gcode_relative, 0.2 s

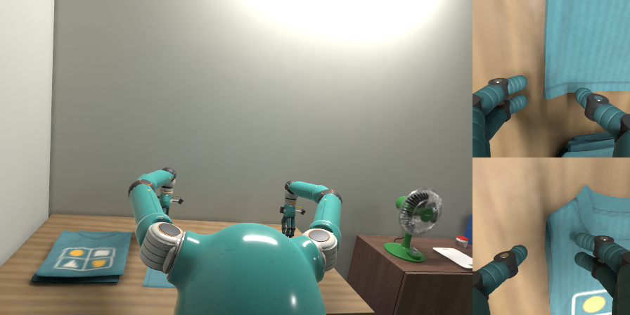R 624 -370 62, -13 1 -99, -99 5 13, 50, tips 0 -34 146, 12 33 146, -12 33 147. L 657 233 65, -13 1 -99, -99 6 13, 51, tips 0 34 145, 12 -33 147, -12 -33 147. Base. Camera -681 251 669, 96 -23 -18, -21 -97 14

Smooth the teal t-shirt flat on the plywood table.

T1 G91 G1 X-7.5 Y1.1 Z18.3 A0.0 B-1.5 C0.0 S50.3
T2 G91 G1 X-8.0 Y-0.2 Z17.7 A-0.4 B-1.5 C0.0 S50.9
